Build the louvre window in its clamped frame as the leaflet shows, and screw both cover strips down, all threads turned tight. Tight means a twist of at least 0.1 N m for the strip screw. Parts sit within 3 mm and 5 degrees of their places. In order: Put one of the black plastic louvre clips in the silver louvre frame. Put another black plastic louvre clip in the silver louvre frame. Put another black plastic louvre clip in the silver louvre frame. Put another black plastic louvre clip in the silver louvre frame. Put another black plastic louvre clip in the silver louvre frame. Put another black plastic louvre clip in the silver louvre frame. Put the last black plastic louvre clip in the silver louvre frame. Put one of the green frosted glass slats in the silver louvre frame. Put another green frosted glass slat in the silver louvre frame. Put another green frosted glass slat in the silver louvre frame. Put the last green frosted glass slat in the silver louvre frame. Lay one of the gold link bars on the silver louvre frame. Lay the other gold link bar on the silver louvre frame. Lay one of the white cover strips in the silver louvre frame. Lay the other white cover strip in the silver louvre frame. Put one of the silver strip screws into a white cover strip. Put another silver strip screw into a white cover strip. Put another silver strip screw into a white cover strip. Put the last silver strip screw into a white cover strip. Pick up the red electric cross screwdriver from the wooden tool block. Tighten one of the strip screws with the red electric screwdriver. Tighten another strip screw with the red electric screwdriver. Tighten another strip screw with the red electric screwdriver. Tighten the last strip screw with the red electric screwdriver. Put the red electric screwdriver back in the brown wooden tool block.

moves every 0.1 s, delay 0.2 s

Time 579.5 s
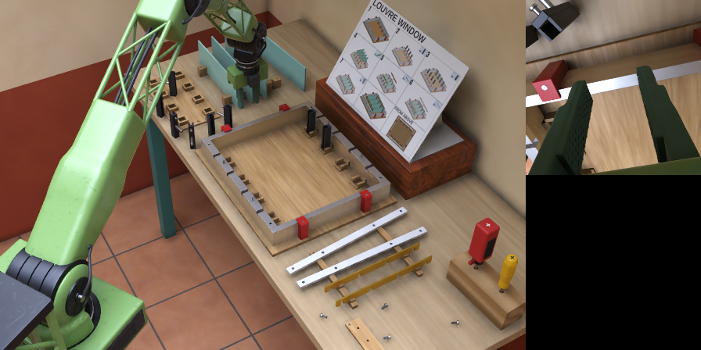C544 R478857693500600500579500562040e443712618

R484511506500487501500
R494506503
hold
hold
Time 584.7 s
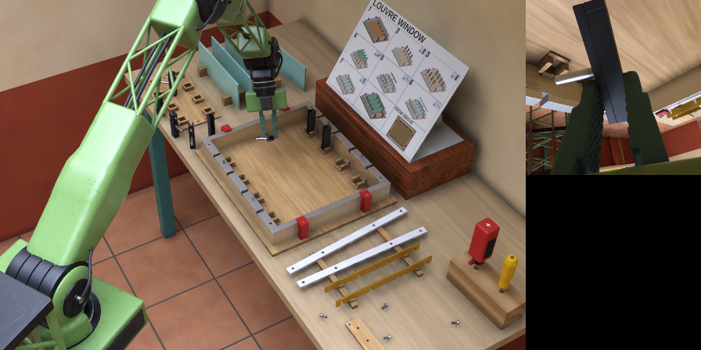C544 R503856641511580441599492507019e459717613

R540492437466493498500
R542491442464494498500
R541492451464495497500
R530504467473496497500
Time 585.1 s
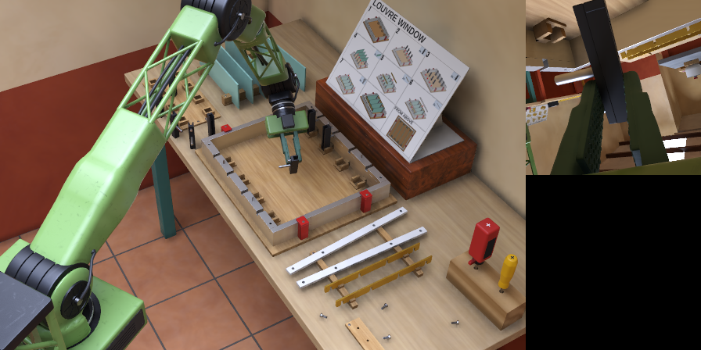C544 R517853616518549415598496518019e468726613

R517517482483497498500
R508524492492498499500
R503525498
R500515499
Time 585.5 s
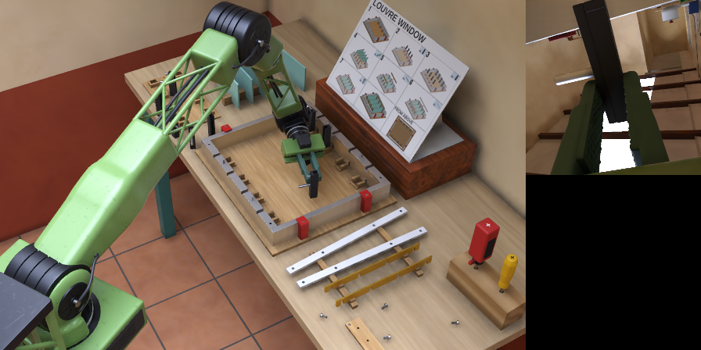C544 R529857604524516404597500524019e480747616

hold
hold
hold
R500504500
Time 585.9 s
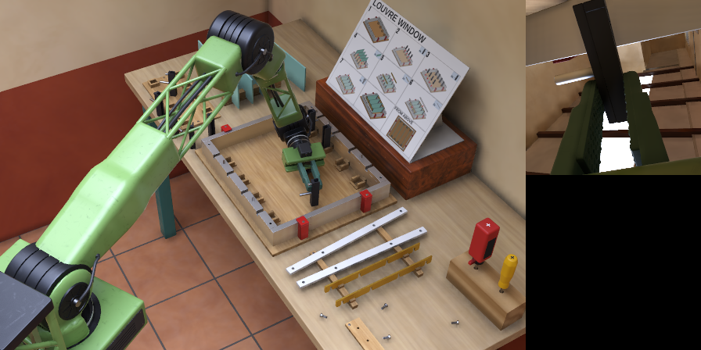C544 R529861603524516404597500524019e481751617

R500508499499500500500
R500509499
R500507500
hold
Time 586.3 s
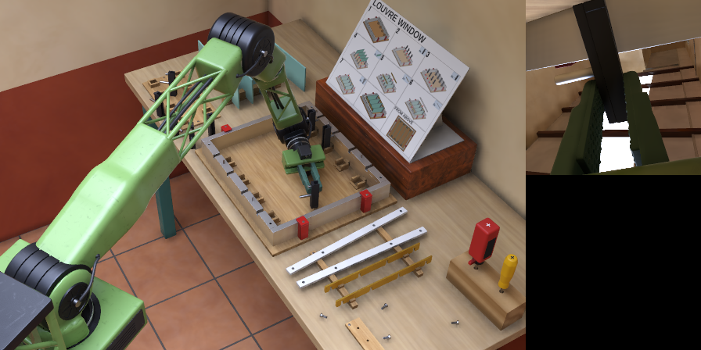C544 R529864603524515404597500524019e481753617

hold
hold
R500500500500501500529
hold
R500500500500500500500
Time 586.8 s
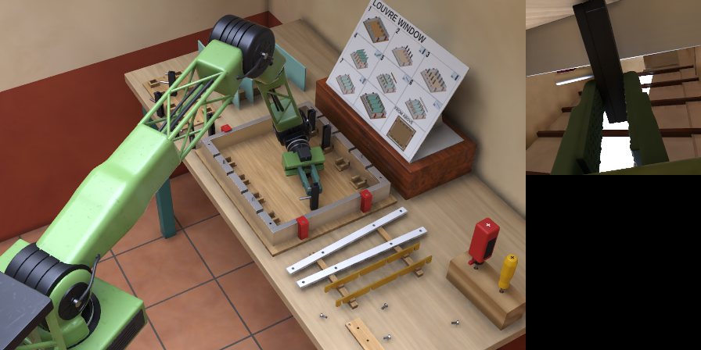C544 R529865603524515404597500524019e481754618

hold
hold
hold
R500498500
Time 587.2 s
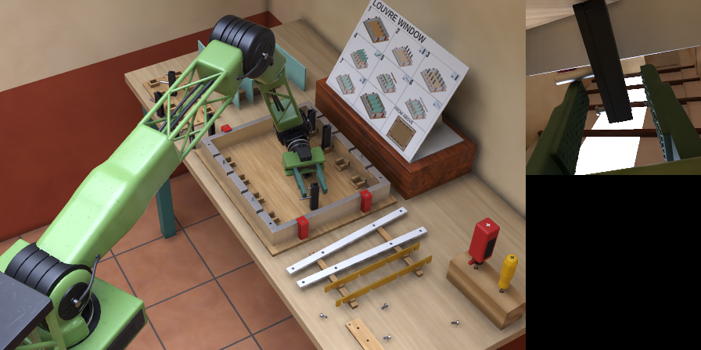C544 R529865603523515404597500524048e481754618

R500485500
R500470500
R500457500
R499454499502501500492
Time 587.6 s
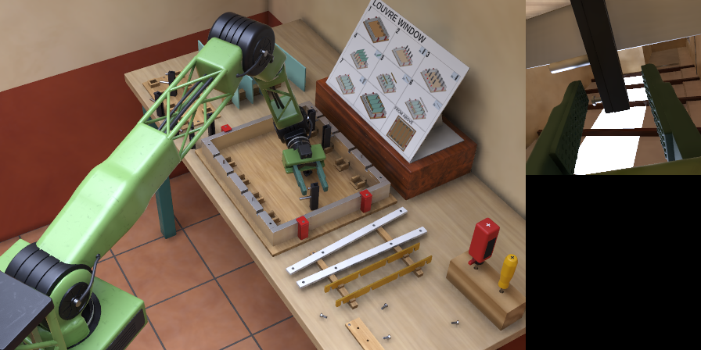C544 R529858603523515404597500524048e480748616

R495461492509504498500
R491474485517508496500
R487493483524513494500
R484509485530517492500
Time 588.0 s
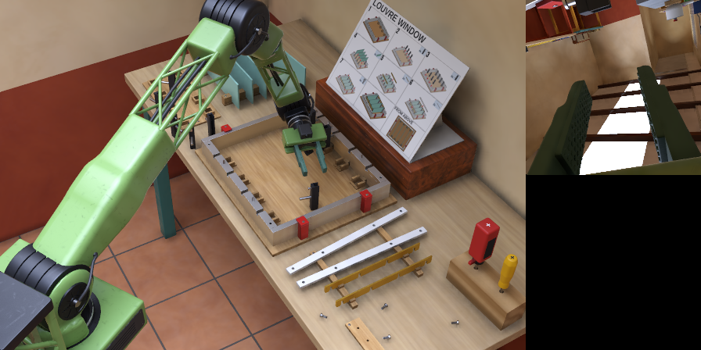C544 R526842600519528406598494518040e478728608

R484515491531520491500
R485513497531522490500
R488513504529523489500
R491512509528525489500
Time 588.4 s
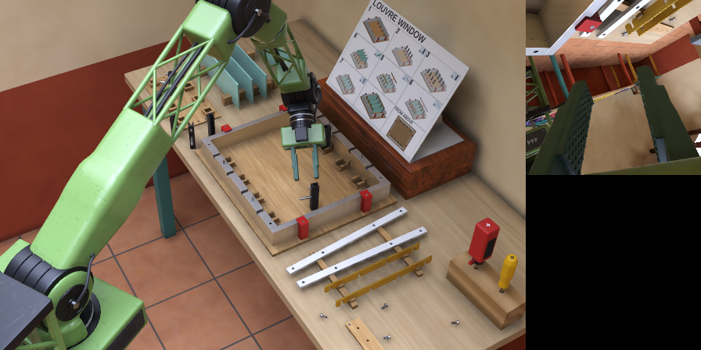C544 R520846596501565424597479484040e479709594

R496512513527527489500
R501510514526528489500
R506508515524529489500
R510508515522530489500
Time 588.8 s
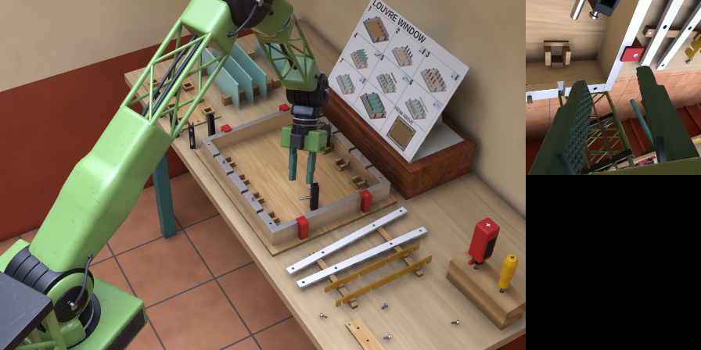C544 R517851600492587452581477445040e480700585

R516508514521530489500
R520507511520530490500
R518509507516525492500
R514510505511518494500
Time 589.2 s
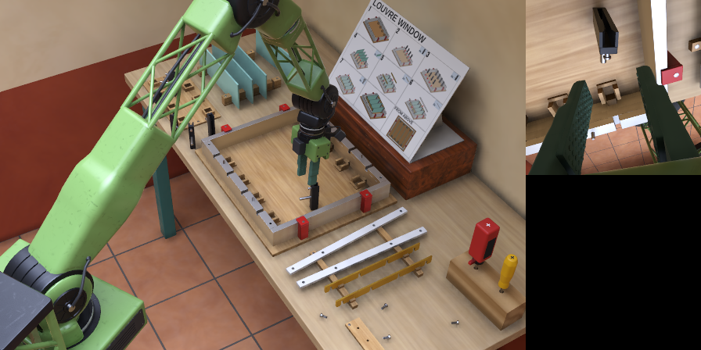C544 R524854606495599489540492409040e484692573

R508507503506509497500
hold
hold
hold
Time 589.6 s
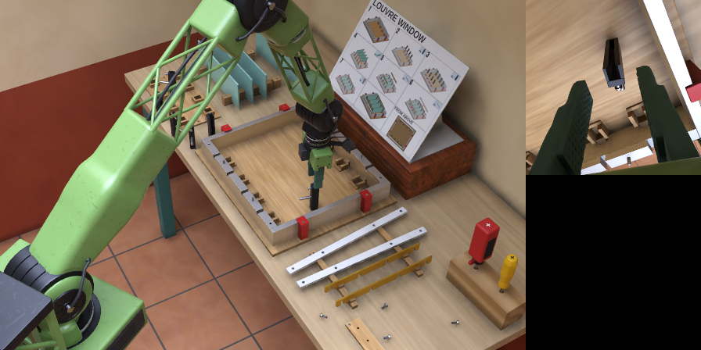C544 R528857607500600500524500403040e486692571

R500501500
hold
hold
R499501501
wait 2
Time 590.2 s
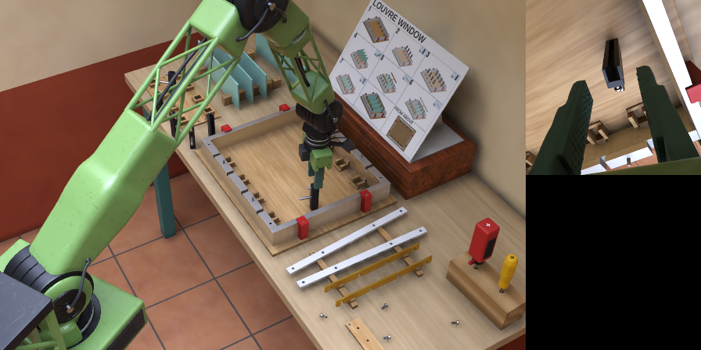C544 R527857608500600500524500403040e486692571

hold
R501512499500501500494
R501523499
R501527500
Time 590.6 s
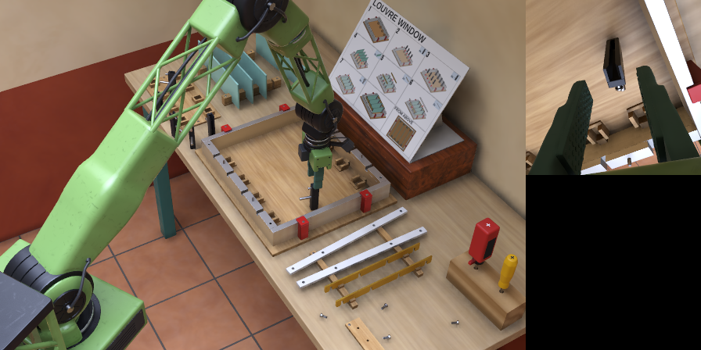C544 R527859608500600500523500403038e487694572

R500522500500500500466
R500513499
R500505500
hold
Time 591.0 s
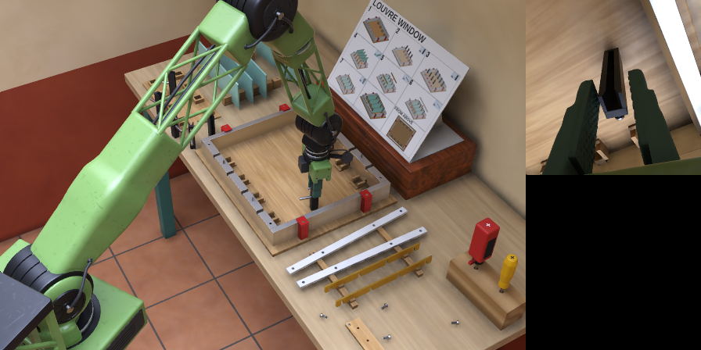C544 R528869607500600500523500403015e491701575

R500499500
R500489500
R500480500
R500485500
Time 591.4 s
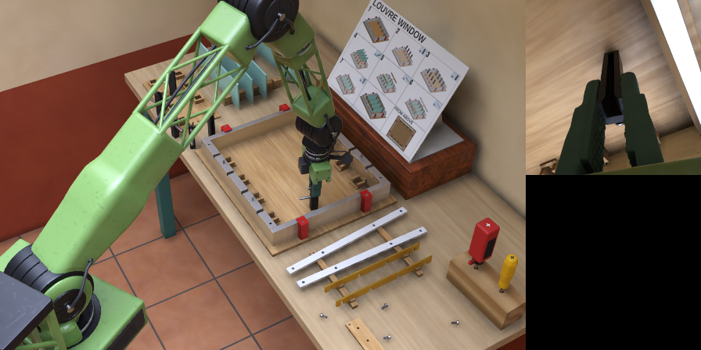C544 R528867607500600500523500403015e490699574

hold
hold
hold
hold
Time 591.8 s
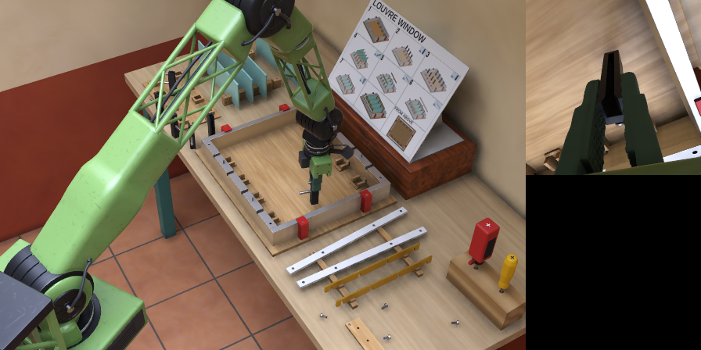C544 R528863607500600500523500403015e489697573

R500500500
hold
R500499500
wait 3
R502494503500492500500
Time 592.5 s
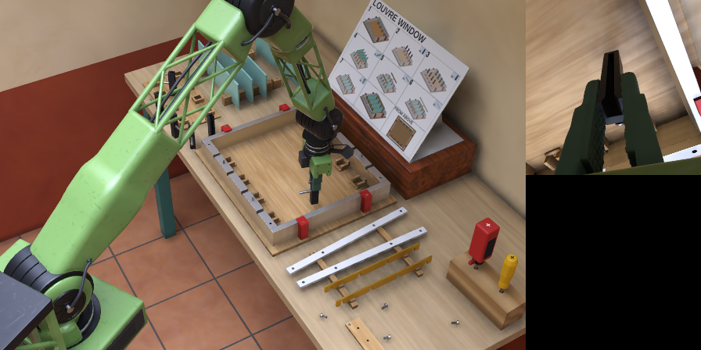C544 R528863607500600500523500403015e489696573

R504489507500484500500
R506491511500475500500
R508497515500467500500
R508500516500463500500
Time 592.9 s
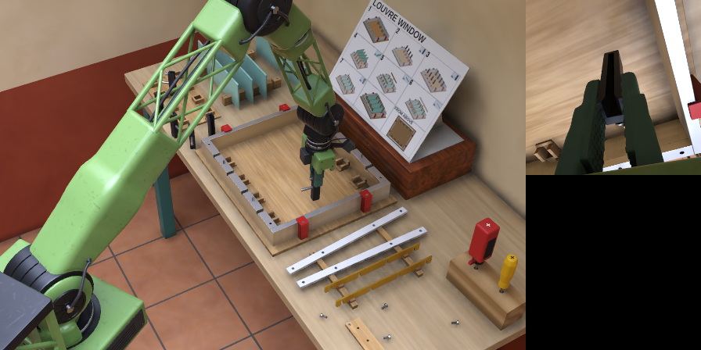C544 R529860610500600500545500411015e488695573

R508499516500462499500
R508499516500463500500
R509500516500463500500
R509500516501463500500
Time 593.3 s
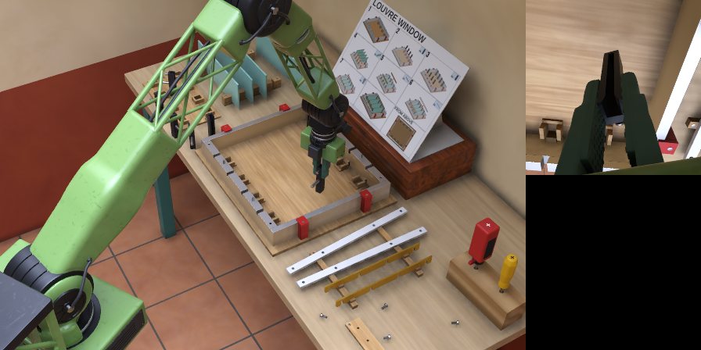C544 R533859617500600500586500449015e488698576

R508498516501463500500
R509498516500463500500
R509499516500463500500
R509500516500463499500
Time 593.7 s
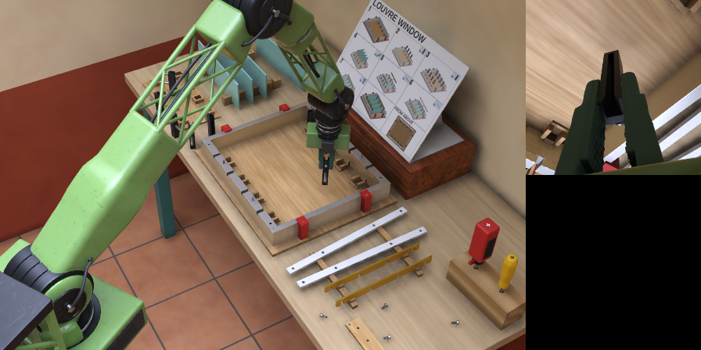C544 R537859624500600500600500503015e489701578

R508500516500463499500
R508499516500463500500
R509498516500462500500
R508499516501462500500
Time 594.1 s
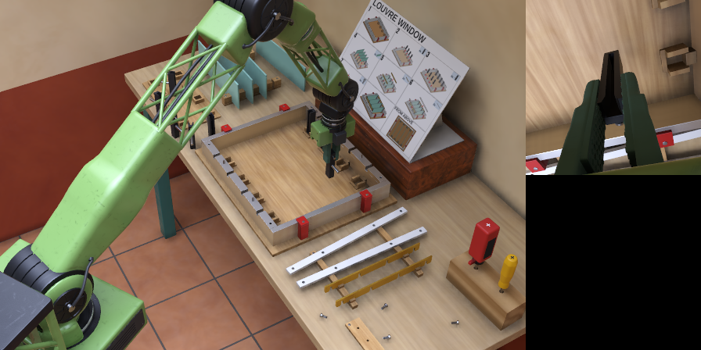C544 R541859631500600500582500557015e489705581

R508500516500463500500
R508500516500463500500
R508499516500463500500
R509498515500463500500
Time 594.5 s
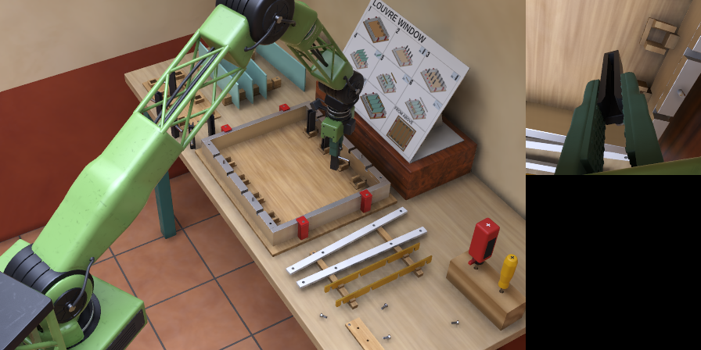C544 R544858638500600500538500592015e490709584

R509499516501463500500
R508500516501463500500
R508501515500465499500
R507505512500472499500
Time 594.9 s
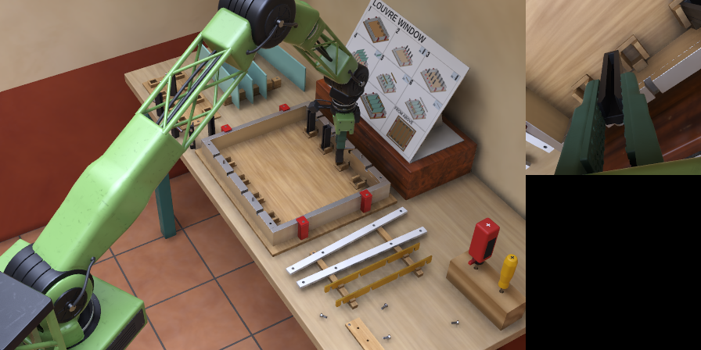C544 R548858645500600500482500598015e491713587

R505509508500480500500
R502507504500490500500
hold
hold
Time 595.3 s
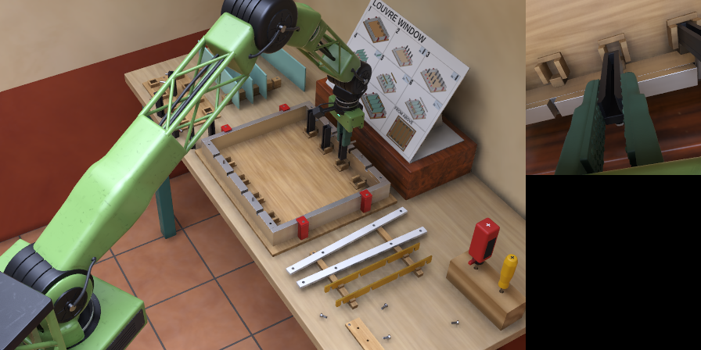C544 R550861649500600500453500588015e492717589

R500500500500500500500
R500502500
R500507500
R500513499
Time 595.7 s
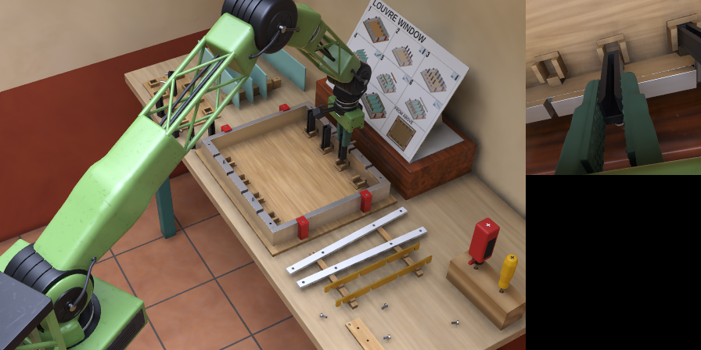C544 R550861649500600500453500588015e492717589

R500515500
R500511500
R500509500500499500500
R500509500
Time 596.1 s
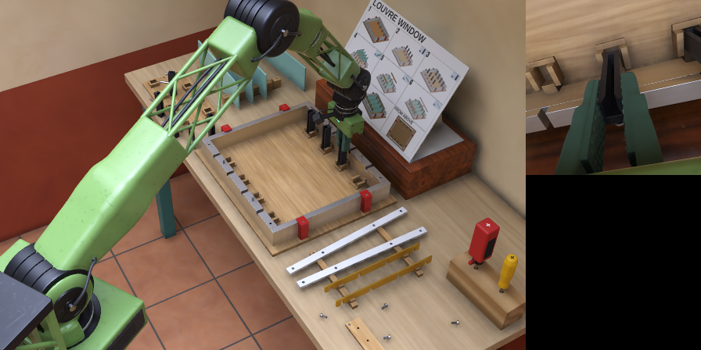C544 R550866649500600500453500588015e493721591

hold
R500501500
hold
hold
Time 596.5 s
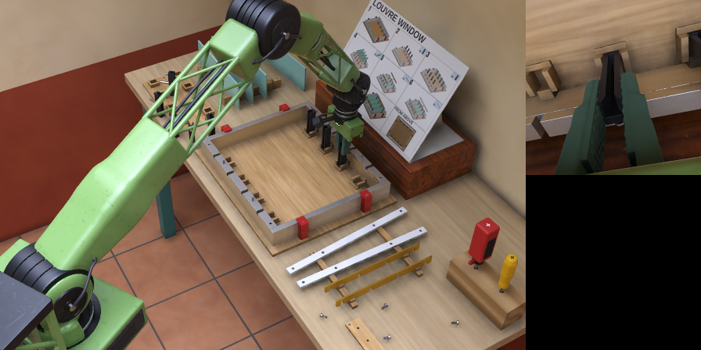C544 R550869649500600500452500588015e494722591

R500500500500500500515
hold
hold
hold
R500497500
